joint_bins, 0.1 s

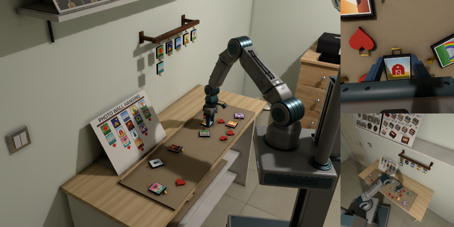R joints 48 52 0 103 0 25 153, 396 -378 27, 0 0 -100, 36 93 0, 57. Torso joints 598. Base. Camera 388 1290 1061, 13 -85 -50, -99 -14 -1

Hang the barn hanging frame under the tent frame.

128 123 128 128 128 132 126 109 128 128 128 128
